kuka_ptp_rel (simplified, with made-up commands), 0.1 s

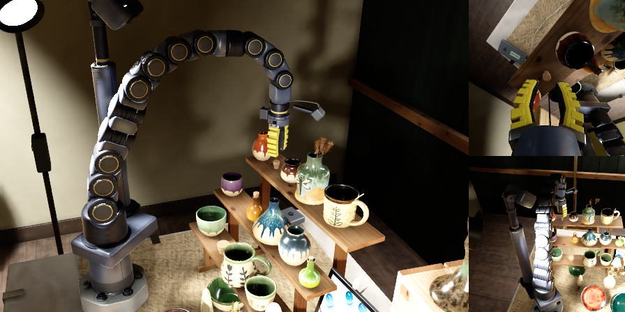R joints -43 9 -3 17 5 28 45, 291 308 346, 0 -1 -100, 0 -100 1, 29. Camera 703 -702 864, -42 79 -45, 89 47 0

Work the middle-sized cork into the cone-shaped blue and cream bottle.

PTP_REL {A1 -0.06, A2 0.04, A3 -0.04, A4 0.41, A5 0.09, A6 -0.59, A7 -0.06}
GRIP(26.9)
